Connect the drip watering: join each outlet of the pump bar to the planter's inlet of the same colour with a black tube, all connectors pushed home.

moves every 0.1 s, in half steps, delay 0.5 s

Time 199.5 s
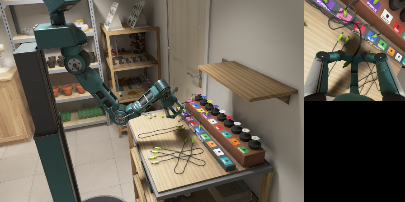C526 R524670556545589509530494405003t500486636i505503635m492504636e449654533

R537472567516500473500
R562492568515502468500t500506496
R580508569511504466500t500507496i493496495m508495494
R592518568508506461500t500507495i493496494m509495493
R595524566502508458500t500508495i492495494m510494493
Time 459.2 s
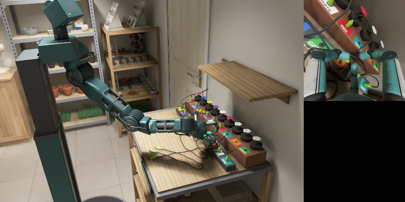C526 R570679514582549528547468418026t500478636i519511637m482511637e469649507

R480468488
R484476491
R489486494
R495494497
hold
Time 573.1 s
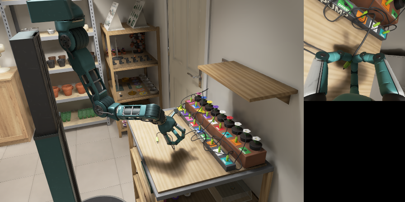C526 R526679505561579495514483402003t500485636i503502636m491505635e433634519

hold
hold
hold
hold
hold
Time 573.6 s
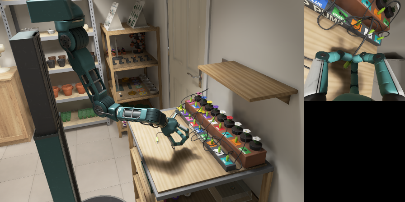C526 R532680506571570494511481403002t500485636i503502637m491505635e433634520

Re500506500
R500498500e500516500
Re500524500
Re500528500
Re502530500
Re502534498
Re504536499
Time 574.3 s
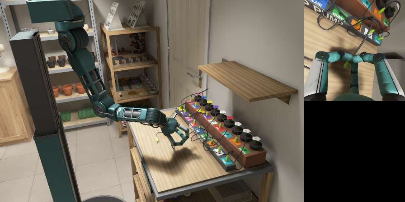C526 R532680506571570494511481402003t500485636i503502637m491505635e433634520

Re505538497
Re507538497
Re507538497
Re509538496
Re509538496
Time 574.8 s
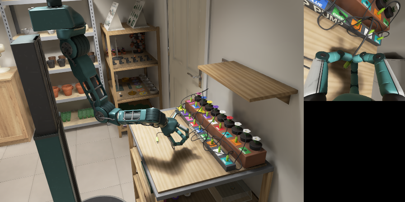C526 R532680506571570494511481403003t500485636i503502637m491505635e433642520

Re511538496
Re511536494
Re511532494
Re509526496
R500502500e509522496
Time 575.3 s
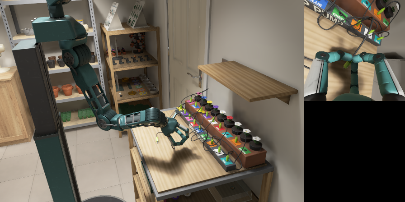C526 R532680506571570494511481403003t500485636i503502637m491505635e435653519

Re507518497
Re507514497
hold
hold
hold
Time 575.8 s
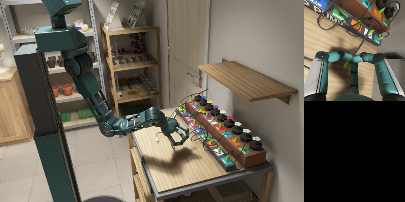C526 R532680506571570494511481403003t500485636i503502637m491505635e438662518

hold
R514492503501500494500
R530480504503502486500
R553462509505502476500
R573448513509502467500
R587440514510504461500
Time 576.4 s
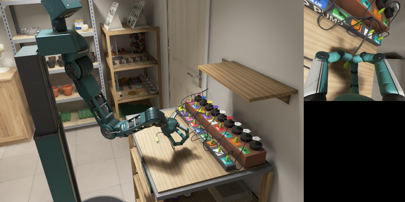C526 R532680506571570494511481403003t500485636i503502637m491505635e439665517

R595442515510506459500t500506497i492496494m505497497
R601448516510508459500t500507496i491495493m506497496
R606460519512510460500t500508496i491495492m507496495
R610476522510516463500
R612494523506520469500i490494492
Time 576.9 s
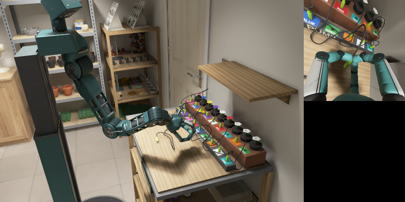C526 R543672508582558496507483402003t500485636i503502637m491505635e442663517

R600512522504522478500
R580528518500522488500
R550536514499516494500
R523538509498508498500
R508530502500504500500t500507496i491495493m506497496
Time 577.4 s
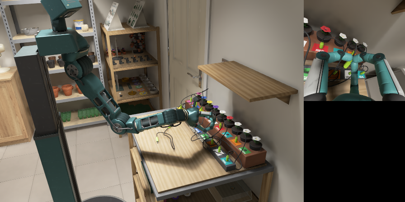C526 R572659512596526492493493400002t500486636i503502637m491505635e453657518

R502518500t500506497i493496494m505497497
R498510500
hold
Rt500507496i492495493m506497496
R500502502i491495492m506496495
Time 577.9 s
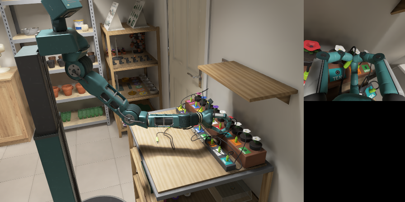C526 R590664516596515477477496403002t500486637i503502637m491505635e466649523

R500502502498500500500t500508495i490494491m507496494
R499508504496500499500
R498516508496500501500i490494492
R500522508496498501500
R503526507494498499500
R504522503
